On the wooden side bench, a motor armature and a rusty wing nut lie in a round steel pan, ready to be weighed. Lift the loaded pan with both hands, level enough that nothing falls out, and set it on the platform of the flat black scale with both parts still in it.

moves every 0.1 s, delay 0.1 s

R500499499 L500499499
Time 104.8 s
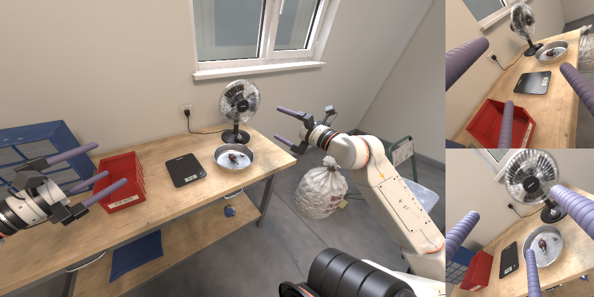C537 R560566382455507589588491546116e635623265 L425571323551507586582526449116e359564176

R500500500 L502500500
R500502501500500499494 L504501502500500500494
R498505504499499498500 L509503507499499500500
R497508508499498498487 L514505512499499500488
R497510511499498497500 L519508516498498499500
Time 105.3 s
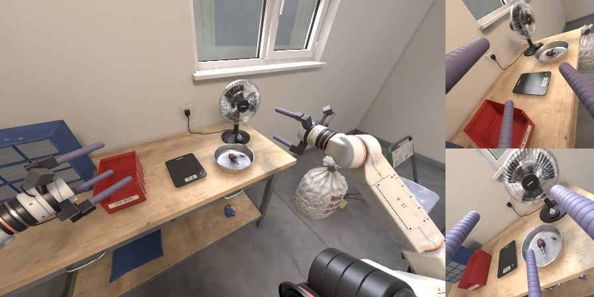C537 R559567384454509588588490547116e636622266 L428573326551508586582526449105e359563180

R496512512498498496500 L521509518498498499500
R495514513498497495481 L523509519497497499492
R493517515498496494500 L526511523496496498500
R494518517497496493492 L530513526495495498492
R494519518496495491500 L531515528493494498500
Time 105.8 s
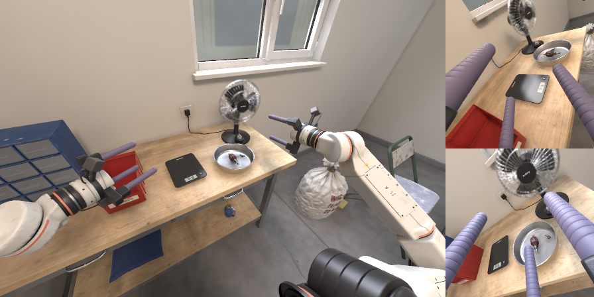C537 R556576392450517585584484552090e638617270 L441579338546512588586520452091e357558199

R493520517496494491492 L530515527492493497491
R493521516496494490500 L529515527492492497500e515486556
R493520516496494489491 L529516527491491497492e518492557
R493520516495494489500 L528517527489490496500e522496557
R493521516495493489492 L528518526488489496492e525498555
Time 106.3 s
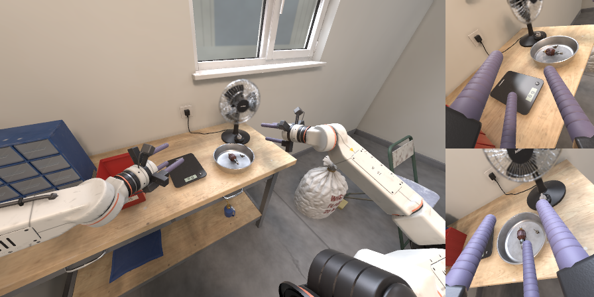C537 R552588402446533577573473563070e640606279 L458588354534525591593508463071e363550230

R493521515495493488500 L527517525488489496500e530497553
R494520513495493487492 L527517525487489496492e535492549
R494520513494492487500 L526518525486487495500e539494548
R494522513494492486492 L526519525485486495492e543496546
R494522513494492485500 L526520525484486495500
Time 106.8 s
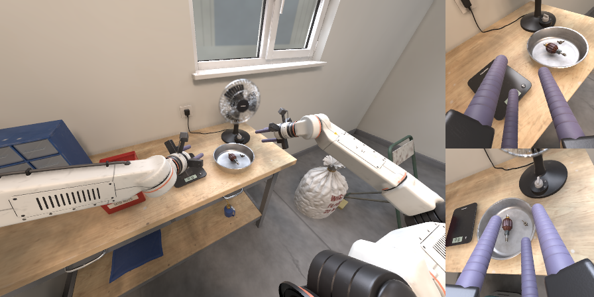C537 R549601411446554564555465576048e639594291 L473599370517546587599492485049e380547258

R495523513493491484500 L526521524483485494500
R495522512493491484500 L524521522483484494500
R496522510494491484500 L523521521483485494500
R496521507494491485500 L521521519483485494500
R497519506494492485500 L518522516483485494500
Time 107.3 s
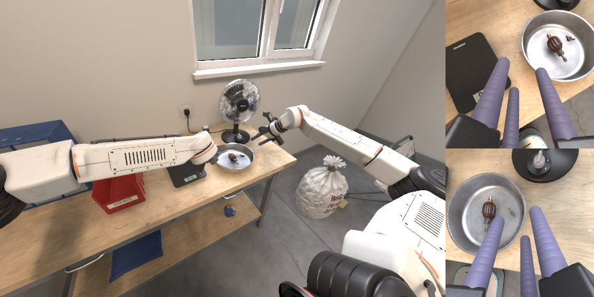C537 R546614418456577547529463588045e631580307 L487611383501572570596481519046e407547279

R498517505494493486500 L514521512485487495500
R498515503495493489500 L510519509488489496500
R498511500497495492500 L506515506491492497500
R499506499498497494500 L502510502494495497500
R500502499499498496500 L500505499497497498500
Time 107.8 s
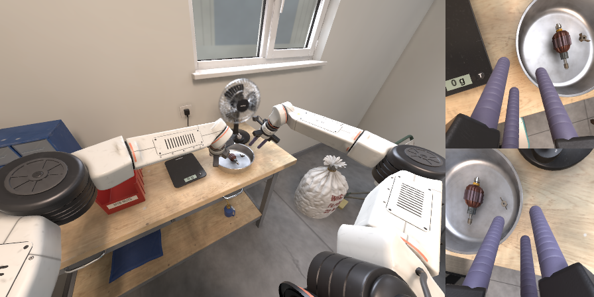C537 R545623420468588534510467594045e623571317 L494623389495587549588481543046e427555288

hold
hold
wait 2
R499498498
R498497497 L499498498
hold
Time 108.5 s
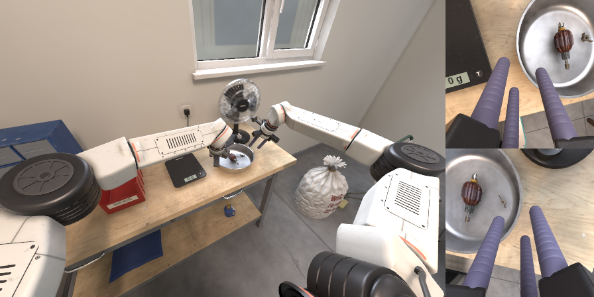C537 R545624421470589533508468594045e622570319 L494624389495588547587481545046e428556289

L499498498
hold
hold
R498505501 L499505502
R495513503 L499513506
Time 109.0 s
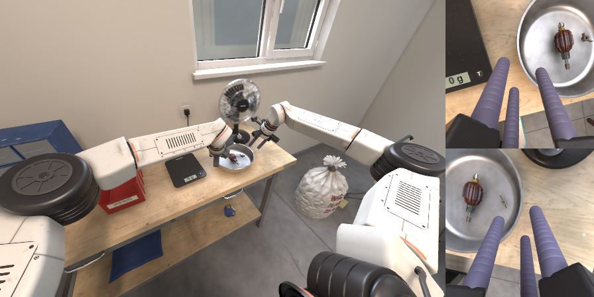C537 R545624420470589533508467594045e622570319 L493624389495588547587481545046e428556289

R492521506 L498520510
R491524508 L498523512
R492524508 L498524512
R492520506 L498521510501499500500
R494514504501501500500 L498514507
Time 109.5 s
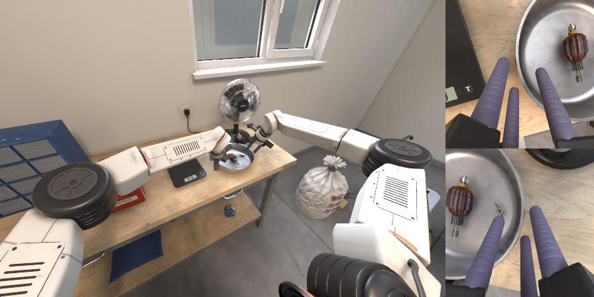C537 R541637425470589533508468594045e618569323 L493636396495588547587481545046e432564291

R496508502501501500460 L499508503500500500460
R498503500500500500460 L500503501500500500460
R499500498500500500460 L501500500500500500460
R499498498500500500476 L501499499501500500461
hold
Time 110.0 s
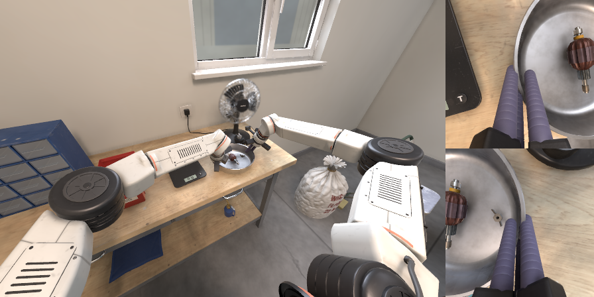C537 R539640426470589534509468594009e615569325 L493640398494588547587482546011e435568292

hold
hold
hold
hold
R500493498 L500493499
